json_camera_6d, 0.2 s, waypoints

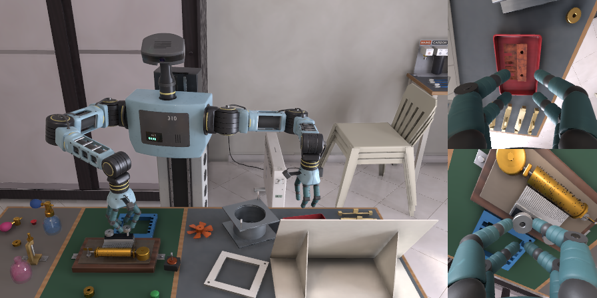R -326 245 1375, 0 90 45, -83 25 -50, 23, tips 19 -19 131, 19 20 131, -19 10 129, -19 -11 129. L 286 178 1464, 0 89 45, -19 -44 88, 31, tips 19 23 131, 19 -24 131, -19 -23 131, -19 23 131. Base. Camera 1733, 0 -89 -45
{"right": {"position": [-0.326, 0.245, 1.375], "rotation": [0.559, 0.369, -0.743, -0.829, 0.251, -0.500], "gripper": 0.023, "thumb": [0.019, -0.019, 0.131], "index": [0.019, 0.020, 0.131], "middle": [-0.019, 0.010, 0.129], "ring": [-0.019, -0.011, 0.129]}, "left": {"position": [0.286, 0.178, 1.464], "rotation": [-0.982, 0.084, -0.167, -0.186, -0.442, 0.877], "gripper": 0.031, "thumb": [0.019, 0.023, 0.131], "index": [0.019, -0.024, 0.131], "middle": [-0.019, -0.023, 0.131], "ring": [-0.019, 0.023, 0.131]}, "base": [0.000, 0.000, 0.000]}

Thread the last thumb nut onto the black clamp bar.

{"right": {"position": [-0.325, 0.250, 1.379], "rotation": [0.559, 0.369, -0.743, -0.829, 0.251, -0.499], "gripper": 0.008, "thumb": [0.019, -0.014, 0.130], "index": [0.019, 0.012, 0.128], "middle": [-0.019, 0.010, 0.129], "ring": [-0.019, -0.012, 0.128]}, "left": {"position": [0.286, 0.178, 1.464], "rotation": [-0.982, 0.084, -0.167, -0.186, -0.442, 0.877], "gripper": 0.031, "thumb": [0.019, 0.023, 0.131], "index": [0.019, -0.023, 0.131], "middle": [-0.019, -0.023, 0.131], "ring": [-0.019, 0.023, 0.131]}, "base": [0.000, 0.000, 0.000]}
